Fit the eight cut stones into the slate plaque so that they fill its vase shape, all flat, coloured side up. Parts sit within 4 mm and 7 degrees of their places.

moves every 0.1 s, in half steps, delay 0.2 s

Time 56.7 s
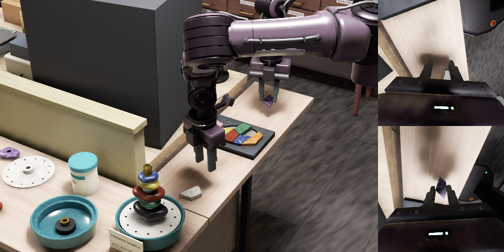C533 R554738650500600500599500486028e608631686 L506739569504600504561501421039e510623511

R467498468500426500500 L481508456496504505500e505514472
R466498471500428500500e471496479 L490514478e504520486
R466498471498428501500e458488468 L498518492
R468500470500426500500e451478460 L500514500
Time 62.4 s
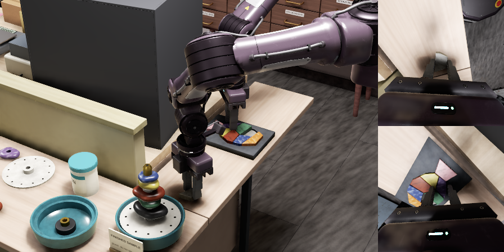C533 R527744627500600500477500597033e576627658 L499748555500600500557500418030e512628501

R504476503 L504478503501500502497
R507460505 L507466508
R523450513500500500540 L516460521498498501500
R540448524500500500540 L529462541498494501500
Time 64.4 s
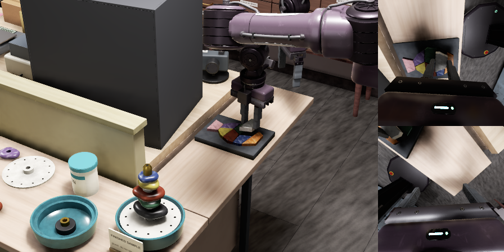C533 R569721655500600500477500597110e623616691 L539738618500600500576500435030e518636555

L501508497
L501506497
L501502497
hold
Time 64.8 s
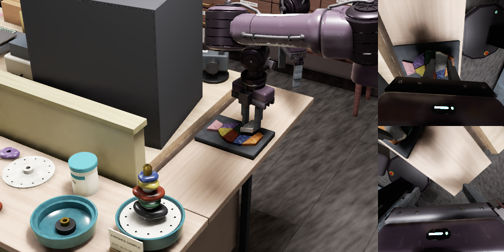C533 R569720655500600500477500597110e623616691 L540740619500600500576500435030e520637556

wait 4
R500498496 L500498496
hold
hold
hold
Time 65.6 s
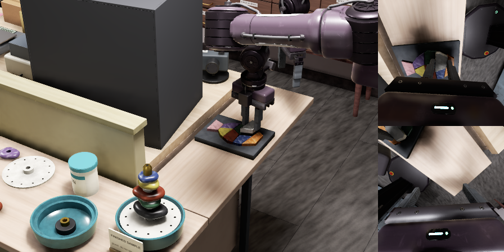C533 R569720655500600500477500597110e623616691 L540740619500600500576500435030e520637556

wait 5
L500500496
L500502496
L500504496
L500506496
L501508497
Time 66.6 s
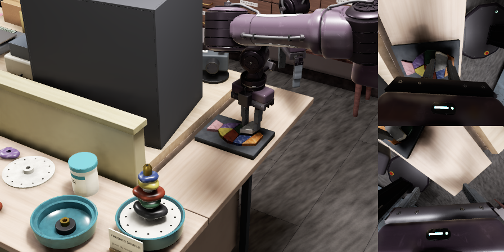C533 R569720655500600500477500597110e623616691 L540741619500600500576500435030e519637556

L501508497
L501508497
L501506497
L501504497
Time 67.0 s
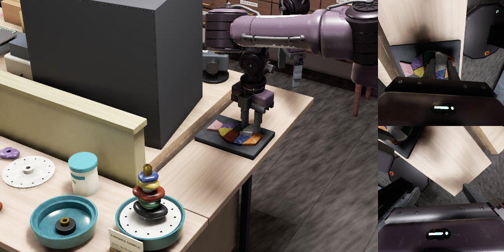C533 R569720655500600500477500597110e623616691 L540743618500600500576500435030e520639556

L502502499
hold
hold
hold
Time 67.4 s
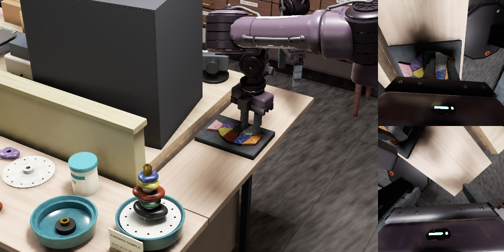C533 R569720655500600500477500597110e623616691 L539744618500600500576500435030e520639556

L501498497500500500505
hold
hold
hold
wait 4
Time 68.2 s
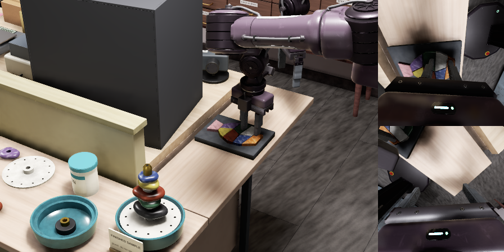C533 R569720655500600500477500597110e623616691 L539744618500600500576500435035e520639556

L501496497
L501490497
L501476493
L501462488
L500452475
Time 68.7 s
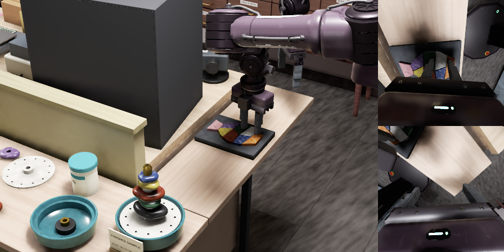C533 R569720655500600500477500597110e623616691 L540742618500600500576500435035e520639556

L501448452
L501446429500500500540
R500498496 L501448413500500500540
L502452403500500500540
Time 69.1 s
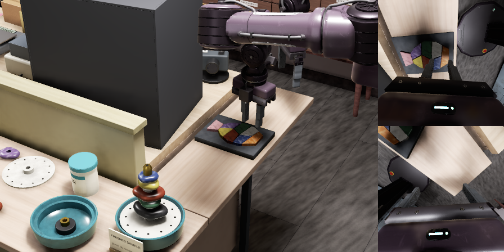C533 R569720655500600500477500597110e623616691 L540732611500600500576500435035e516633550

L501456402500500500540e481468415
L502468406498500501540e487472421
R502500499 L502484415497500499540
L502494433499500498540
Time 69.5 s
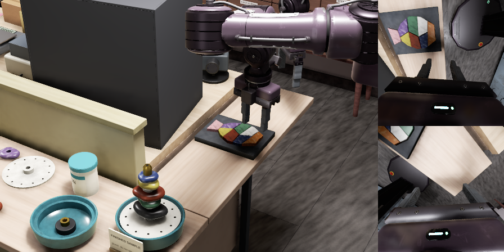C533 R569720655501600500477500597110e622615691 L539722590499600501576501435055e510626531

L502496458500500500535
L502500478
L501500493
L501500497
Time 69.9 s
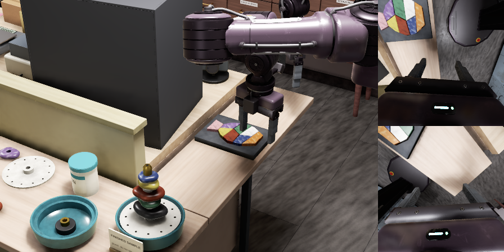C533 R569720655500600500477500597110e623616691 L540720578500600501576501435075e509624518

hold
hold
hold
hold
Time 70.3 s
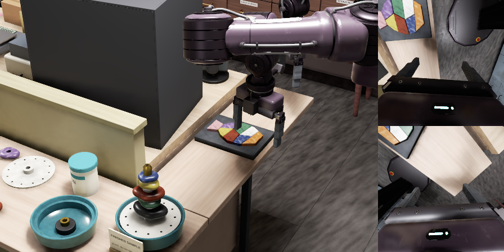C533 R569721655501600500477500597110e623616691 L540721578499600500576500435110e509624517

hold
hold
hold
hold
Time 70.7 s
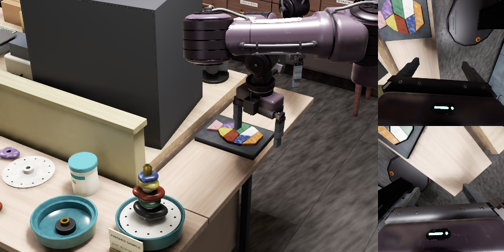C533 R569721655500600500477500597110e623616691 L540721578499600500576500435110e509624517

hold
hold
hold
hold
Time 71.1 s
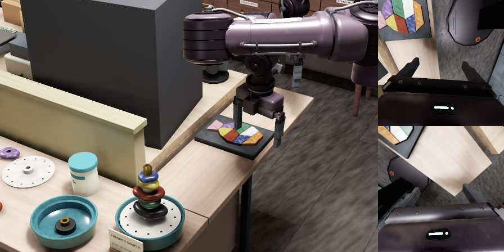C533 R569721655500600500477500597110e623616691 L540721578500600500576500435110e509624517

done
